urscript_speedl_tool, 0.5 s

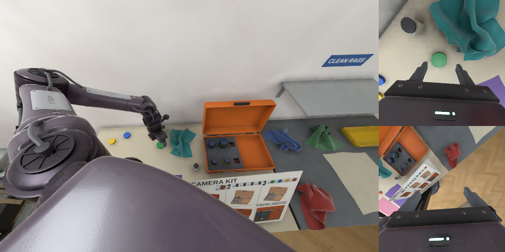R 463 195 25, 0 100 0, 85 0 -52, 110. L -175 671 366, 0 100 -1, 75 -1 -66, 72. Base. Head 32 54. Camera 733, 0 81 58, 100 0 0

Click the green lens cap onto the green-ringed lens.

speedl(in_tool([0.000, 0.000, 0.000, 0.00, 0.00, 0.00]), a=5) # right
rq_move(0) # right
speedl(in_tool([-0.004, -0.013, 0.008, 0.00, 0.00, 0.00]), a=5) # left
rq_move(88) # left
set_base([0.000, 0.000, 0.000])
set_head([0.00, 0.00])
